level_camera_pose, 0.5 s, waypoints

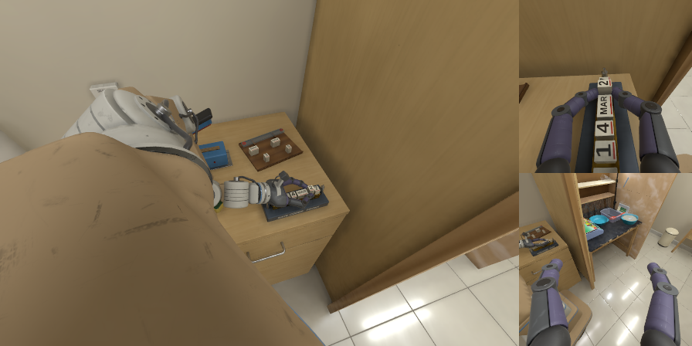R 375 145 -291, 39 44 81, 90 0 -44, 126, tips 0 -74 146, 0 74 147. L 149 528 369, 89 35 28, 29 1 -96, 15, tips 0 16 146, 0 -16 146. Base. Head 58 50. Camera 590, 0 76 65, 100 0 0
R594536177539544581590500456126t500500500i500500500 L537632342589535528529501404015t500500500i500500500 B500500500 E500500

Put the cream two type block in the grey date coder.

L537633342589536528529501404000t500487494i500519492 B500500499
